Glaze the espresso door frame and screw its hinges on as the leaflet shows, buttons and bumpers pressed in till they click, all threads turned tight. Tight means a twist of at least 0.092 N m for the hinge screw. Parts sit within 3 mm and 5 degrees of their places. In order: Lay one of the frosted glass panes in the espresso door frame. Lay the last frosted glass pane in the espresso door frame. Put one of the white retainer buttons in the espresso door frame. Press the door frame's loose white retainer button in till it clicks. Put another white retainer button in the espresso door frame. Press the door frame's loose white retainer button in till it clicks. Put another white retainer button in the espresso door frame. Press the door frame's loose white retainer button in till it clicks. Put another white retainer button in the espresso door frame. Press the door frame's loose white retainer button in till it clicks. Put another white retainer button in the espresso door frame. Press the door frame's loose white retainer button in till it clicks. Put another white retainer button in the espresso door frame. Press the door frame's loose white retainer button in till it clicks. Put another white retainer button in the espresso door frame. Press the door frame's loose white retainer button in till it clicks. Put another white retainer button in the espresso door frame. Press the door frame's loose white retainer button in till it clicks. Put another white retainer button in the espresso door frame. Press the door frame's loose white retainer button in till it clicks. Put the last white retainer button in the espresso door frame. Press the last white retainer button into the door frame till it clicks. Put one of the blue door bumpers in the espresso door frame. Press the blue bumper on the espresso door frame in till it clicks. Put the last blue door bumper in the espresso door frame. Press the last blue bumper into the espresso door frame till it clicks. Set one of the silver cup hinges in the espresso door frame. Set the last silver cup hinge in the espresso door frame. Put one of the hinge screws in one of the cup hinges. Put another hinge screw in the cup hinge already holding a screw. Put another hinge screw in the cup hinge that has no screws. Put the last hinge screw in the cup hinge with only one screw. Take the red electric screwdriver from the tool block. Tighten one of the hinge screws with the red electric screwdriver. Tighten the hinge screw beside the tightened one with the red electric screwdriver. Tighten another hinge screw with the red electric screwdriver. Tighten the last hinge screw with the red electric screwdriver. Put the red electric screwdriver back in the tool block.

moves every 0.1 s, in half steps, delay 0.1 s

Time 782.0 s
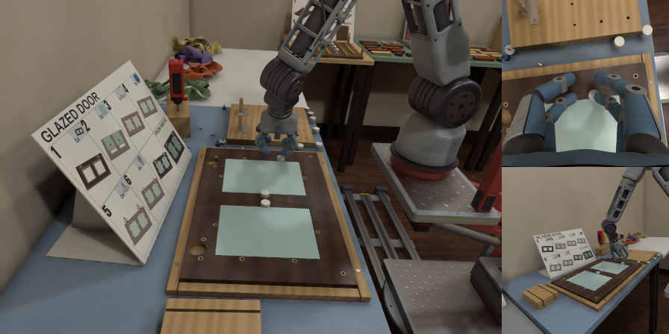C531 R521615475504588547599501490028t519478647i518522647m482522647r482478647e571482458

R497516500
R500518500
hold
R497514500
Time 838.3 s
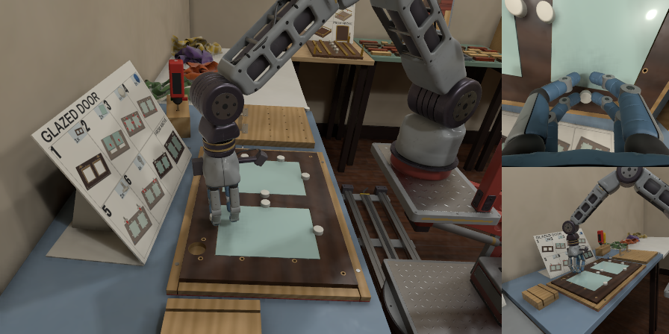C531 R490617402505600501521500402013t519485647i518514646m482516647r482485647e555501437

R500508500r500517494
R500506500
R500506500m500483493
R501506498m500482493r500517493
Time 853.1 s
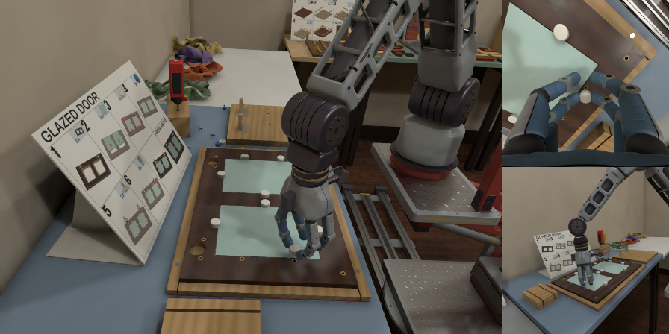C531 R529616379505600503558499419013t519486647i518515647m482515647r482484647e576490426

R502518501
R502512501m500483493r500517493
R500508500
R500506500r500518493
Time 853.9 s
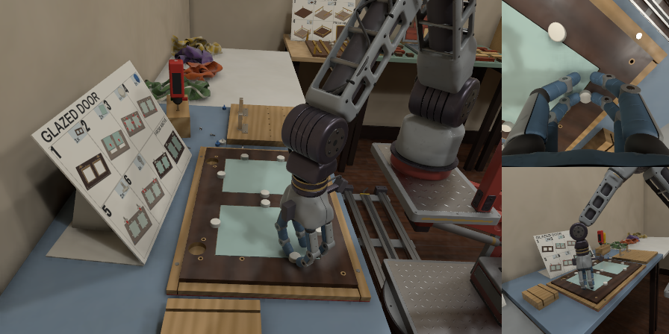C531 R529620379505600503558499419013t519486647i518515647m482515647r482484647e575492425

Rr500519492
Rm500482493
Rt500499500m500483493
Rt500496500i500504500m500486494r500515493
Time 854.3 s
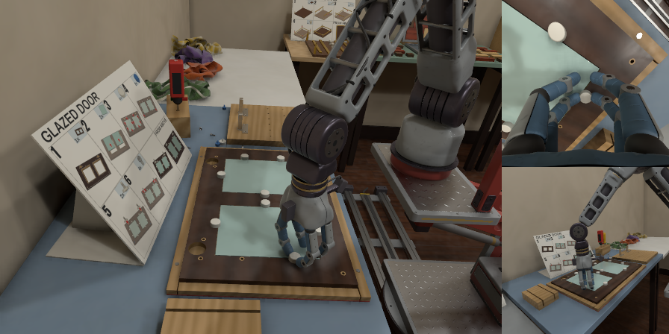C531 R529620379505600503558499419013t519486647i518515647m482515647r482484647e575492425

Rt500492500i500507500m500491494r500510493
Rm500492494r500509494
Rt500496500m500492495r500508495
Rm500493496r500506496
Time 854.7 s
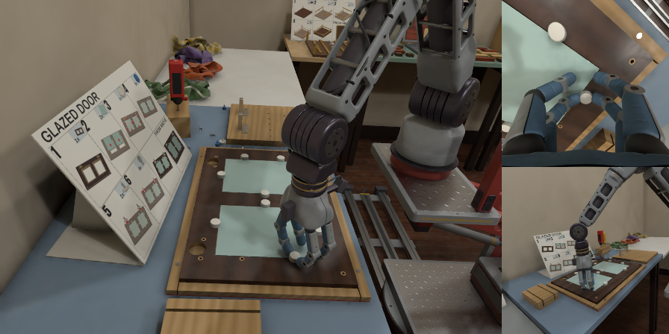C531 R529620379505600503558499419026t519478647i518521647m482517645r482485645e575492425

Rm500494497r500505497
Rm500495498r500504498
Rm500496499r500503499
Rm500497499r500503500
Rm500498500r500502501
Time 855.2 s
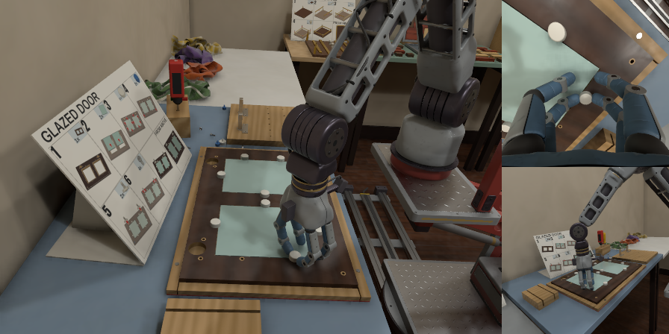C531 R529620379505600503558499419028t519478647i518522647m482517644r482484644e575492425

Rm500499500r500501501
Rm500500501r500500501
Rm500501501r500499501
Rm500501501
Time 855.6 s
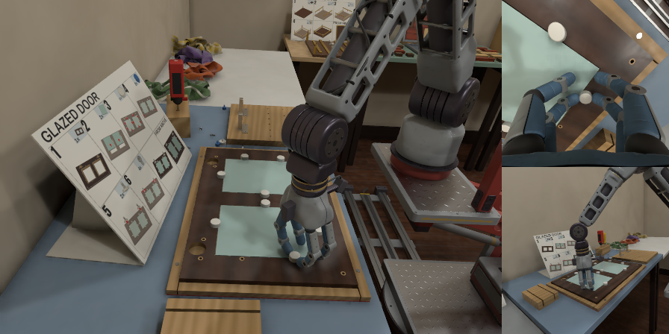C531 R529620379505600503558499419028t519478647i518522647m482517645r482483645e575492425

Rm500502501r500498501
R500496500m500503501r500497501
R500488500m500503501
R499482502r500497500
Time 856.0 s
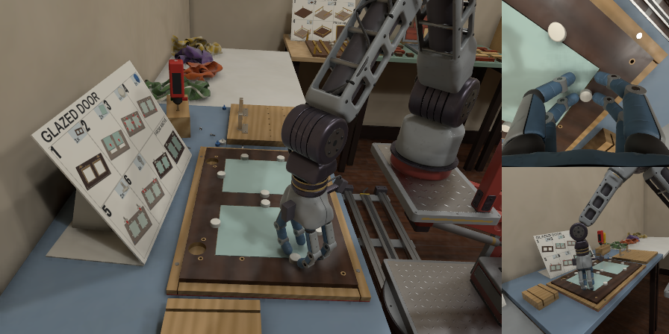C531 R529620379505600503558499419028t519478647i518522647m482519646r482481647e575492425

R497482505
R492488511m500501500
R486496520
R485504521
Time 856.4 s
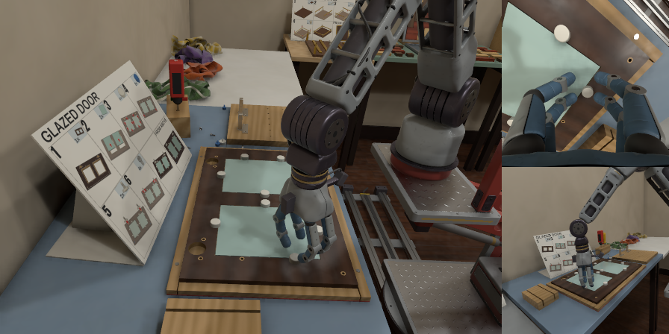C531 R528617380505600502558499419028t519478647i518522647m482521647r482478647e576490427

R490508515
R495514507
R499518502
R500516500
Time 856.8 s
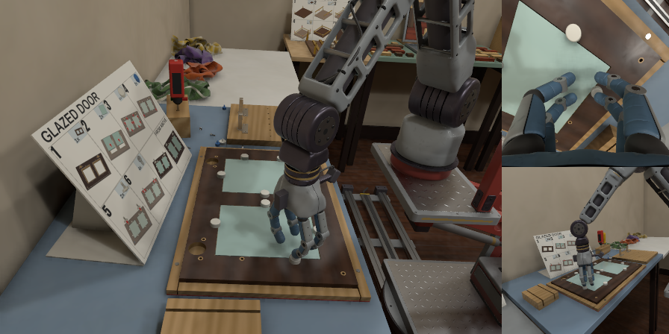C531 R526618384505600502558499419028t519478647i518522647m482522647r482478647e574491428

hold
hold
R498494503503502500500m500502502
R497478508503506500500t500499500i500502500m500503502r500499500
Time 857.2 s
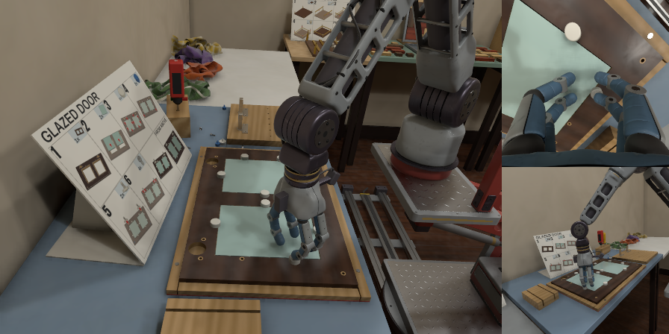C531 R526619383505600502558498419028t519478647i518522647m482521645r482478647e574491428

R490476520503520500500
R484484536502532501500m500501500
R482492546500538500500t500499500r500499500
R481494548500540500500
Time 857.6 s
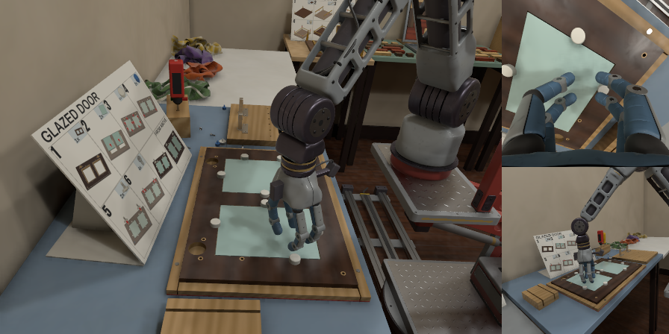C531 R524615388505600502548499412030t519477647i518523647m482524647r482477647e575489431

R479496546500542500500
R482496546500540500500
R482496546500540500500
R479498546503540500500
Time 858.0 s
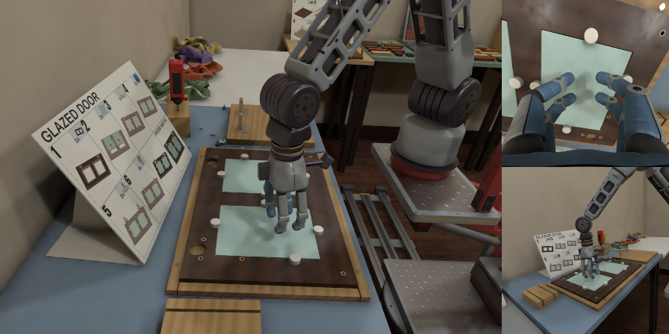C531 R520614397506600500521499402031t519476647i518524647m482524647r482476647e573487437

R479498546503540500500
R481498548500540500500
R482498546500540500500
R482498546500540500500
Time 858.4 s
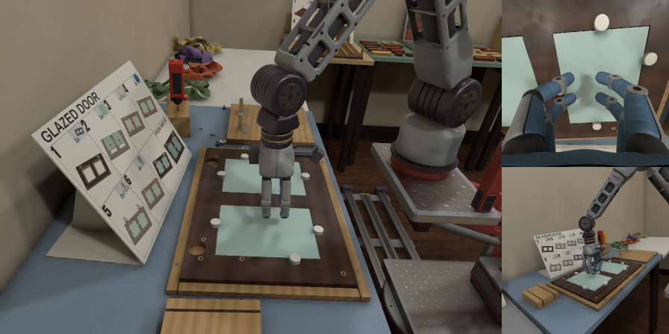C531 R516614407506600499492499400031t519476647i518524647m482524647r482476647e572486442

R482498546500540500500
R481498548500540500500
R479500546500540500500
R479500546502540501500
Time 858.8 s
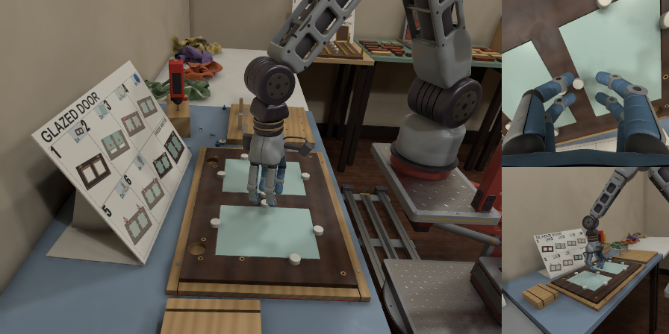C531 R512613417506600497464499407031t519476647i518524647m482524647r482476647e571485447

R482498546502540501500
R482498546500540500500
R482498546500540500500
R479500546500540500500
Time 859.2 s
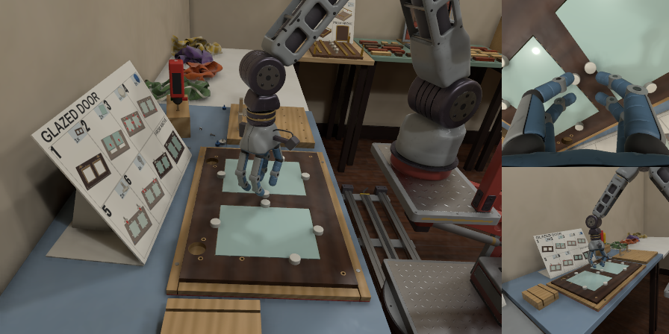C531 R508613426504600495439499421031t519476647i518524647m482524647r482476647e570485452

R482500546500540500500
R481500548500540500500
R482500546500540500500
R479500546500540500500
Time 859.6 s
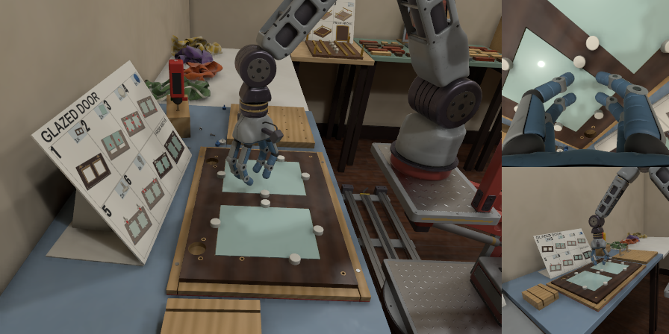C531 R505613436503600494419499442031t519476647i518524647m482524647r482476647e568485457

R480500545501540498500
R482500546502540501500
R482500546502540501500
R481500548500540500500
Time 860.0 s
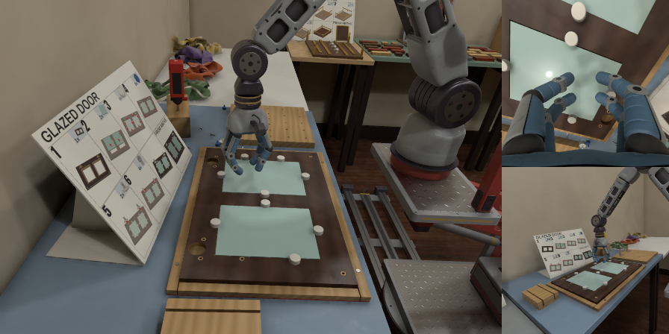C531 R501613446501600493406499467031t519476647i518524647m482524647r482476647e567485462

R479500546500540500500
R479500546500540500500
R480500545500540500500
R482502546500540500500
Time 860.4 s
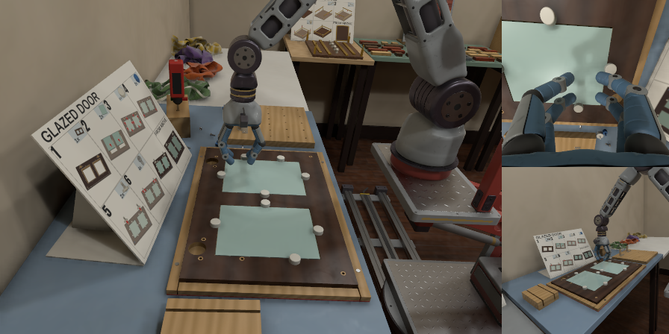C531 R497613455499600493400499495031t519476647i518524647m482524647r482476647e565485466

R482500546502540501500
R482500546502540501500
R481500548500540500500
R482502546500540500500
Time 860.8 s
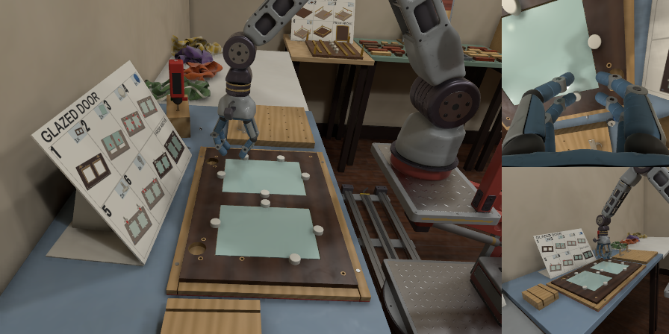C531 R493613465497600493403499524031t519476647i518524647m482524647r482476647e564486470

R480504545500540500500
R480502545500540500500
R479502546500540500500
R482502546500540500500
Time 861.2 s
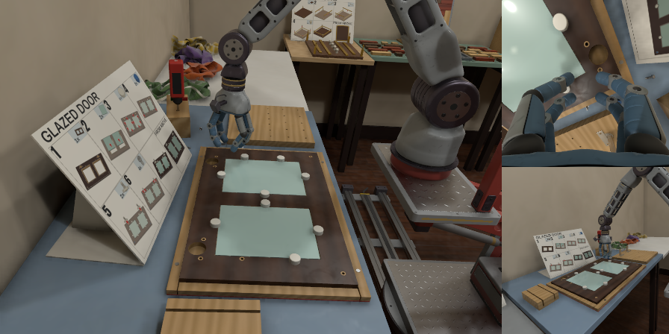C531 R489613475495600493414499551031t519476647i518524647m482524647r482476647e562488475

R480502545502540501500
R482502546502540501500
R482504546500540500500
R481504548500540500500
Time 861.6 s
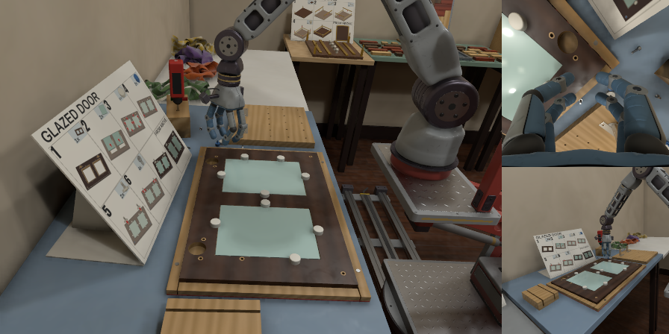C531 R485614484493600495432499573031t519476647i518524647m482524647r482476647e560489479

R479504546500540500500
R480506545502540501500
R481510543502540501500
R484510540500536500500
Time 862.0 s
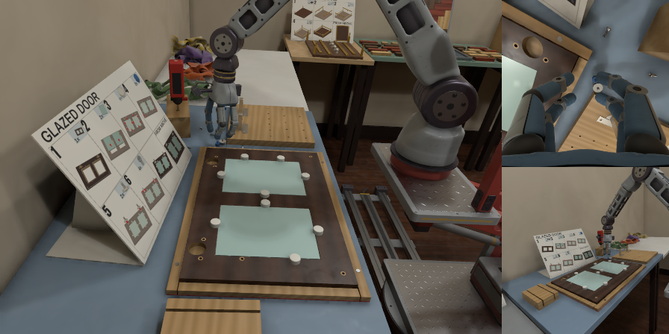C531 R481615494492600497455500590031t519476647i518524647m482524647r482476647e557492483

R487514528500526500500
R495518514500514500500
R498512503
R499506502
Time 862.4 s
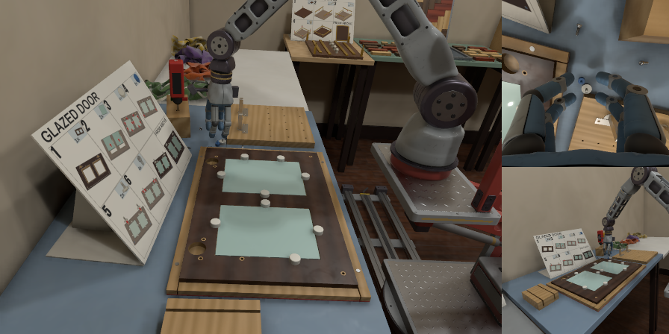C531 R479618500492600498474500596031t519476647i518524647m482524647r482476647e555495486

hold
hold
R502502501500506500500
R502504501500512500500
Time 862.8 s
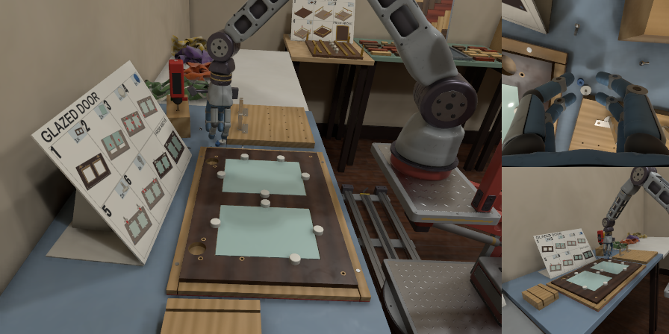C531 R478618500492600498474500597031t519476647i518524647m482524647r482476647e554495486

R502506504501516498500
R502512504501520498500
R502524504
R502534501500506500500
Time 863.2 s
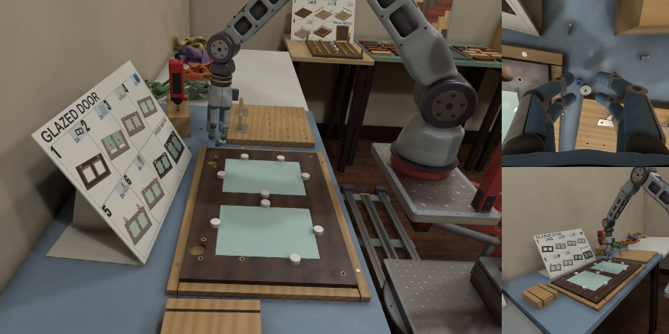C531 R479620501492600499484499599031t519476647i518524647m482524647r482476647e554496486

R500532503
R500524500
hold
R500504500
